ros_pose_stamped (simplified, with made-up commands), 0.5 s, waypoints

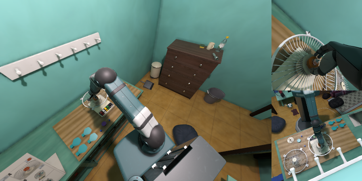R 676 191 921, 1 -3 -100, 95 31 0, 46, tips 9 17 124, 23 77 126, 4 79 125. Base. Camera 5 132 1666, 54 -35 -77, -54 -84 0
pose: {position: {x: 0.6756, y: 0.1907, z: 0.9207}, orientation: {x: 0.586, y: 0.810, z: -0.007, w: 0.013}}
gripper: {position: 0.0461}
thumb: {thumb_x: 0.0092, thumb_y: 0.0167, thumb_z: 0.1238}
index: {index_x: 0.0225, index_y: 0.0769, index_z: 0.1256}
middle: {middle_x: 0.0037, middle_y: 0.0787, middle_z: 0.1250}
base: {forward: 0.0000, left: 0.0000, turn_left: 0.000}

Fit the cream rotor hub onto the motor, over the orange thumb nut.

pose: {position: {x: 0.6764, y: 0.1900, z: 0.9286}, orientation: {x: 0.590, y: 0.807, z: -0.008, w: 0.012}}
gripper: {position: 0.0568}
thumb: {thumb_x: 0.0150, thumb_y: 0.0099, thumb_z: 0.1243}
index: {index_x: 0.0216, index_y: 0.0837, index_z: 0.1256}
middle: {middle_x: 0.0038, middle_y: 0.0799, middle_z: 0.1245}
base: {forward: 0.0000, left: 0.0000, turn_left: -0.001}
